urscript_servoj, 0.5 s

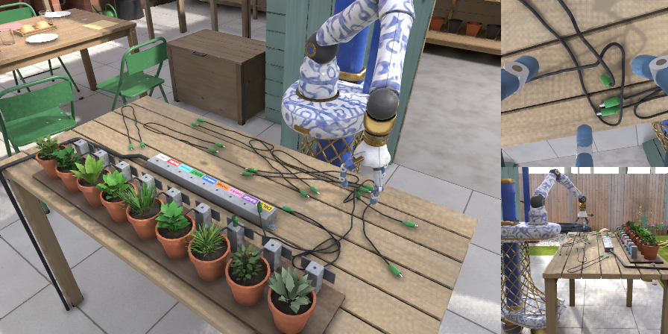R joints -72 44 -35 102 35 45 153, 390 341 83, 0 1 -100, -71 -71 -1, 94, tips 0 -54 147, 48 28 147, -48 28 147. Torso joints 560. Base. Camera 1224 579 736, -64 -49 -58, -60 80 -1
servoj([-1.2500, 0.7716, -0.6122, 1.7773, 0.6159, 0.7852, 2.6789])
rq_move(87)
set_thumb([0.000, -0.054, 0.147])
set_index([0.048, 0.028, 0.147])
set_middle([-0.048, 0.028, 0.147])
set_torso([0.560])
set_base([0.000, 0.000, 0.0000])

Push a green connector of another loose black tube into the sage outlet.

servoj([-1.2376, 0.7647, -0.6165, 1.8145, 0.6324, 0.7612, 2.6817])
rq_move(163)
set_thumb([0.000, -0.033, 0.135])
set_index([0.027, 0.016, 0.133])
set_middle([-0.028, 0.016, 0.134])
set_base([0.000, 0.000, -0.0001])
